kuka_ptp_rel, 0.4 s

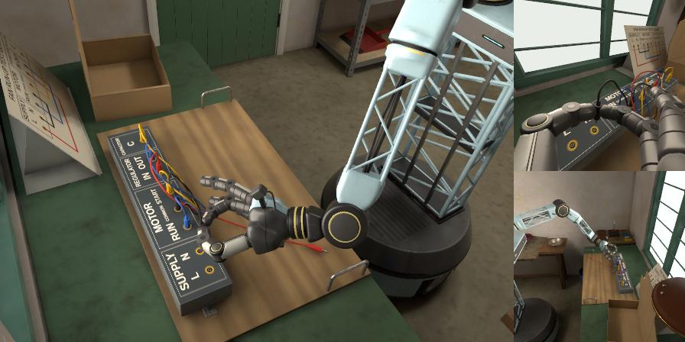R joints -23 74 5 72 77 -65 55, 969 166 134, 72 -63 -30, -66 -75 -2, 4, tips 0 -17 158, 30 94 177, 0 10 160, -30 94 176. Torso joints 615. Camera 1213 661 847, -42 -57 -71, -84 53 7

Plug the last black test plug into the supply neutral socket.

PTP_REL {A1 -1.05, A2 3.68, A3 -0.74, A4 -5.83, A5 3.04, A6 -3.42, A7 -3.04}
GRIP(0.0)
SET_thumb({thumb_x 0.0, thumb_y -2.8, thumb_z 2.0})
SET_middle({middle_x 0.0, middle_y 5.0, middle_z 5.1})
